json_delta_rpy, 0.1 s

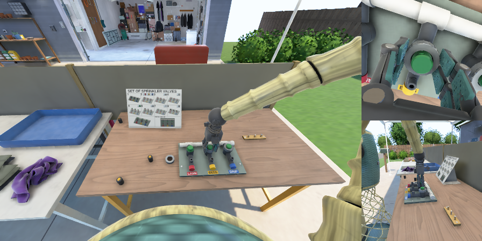R 569 -176 78, 0 0 -100, 5 -100 0, 51. Base. Head 0 41. Camera 135 -1 665, 76 -1 -65, -1 -100 0

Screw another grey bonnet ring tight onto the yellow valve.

{"arm": {"rotation": {"roll": 0.0, "pitch": 0.0, "yaw": -3.6}, "grip": 0.37}}
